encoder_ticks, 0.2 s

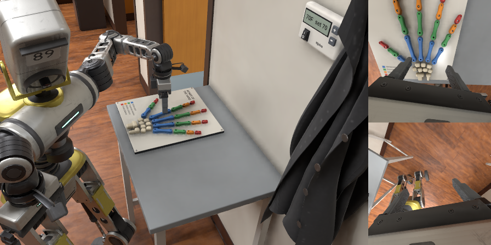R joints 6 113 27 127 -51 100 -135, 264 -305 294, 0 0 -100, 0 -100 0, 110. L joints 105 117 -94 140 -87 101 55, 205 402 132, 0 0 -100, 53 -85 0, 86. Torso joints 413. Base. Camera 668 -577 910, -28 73 -63, 93 37 1
2115,3328,2357,3496,1462,3187,515,110,3244,3376,975,3640,1056,3199,2679,86,413,0,0,2048

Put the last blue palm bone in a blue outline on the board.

2115,3329,2358,3495,1463,3188,515,110,3236,3375,989,3640,1062,3199,2680,110,412,0,0,2048
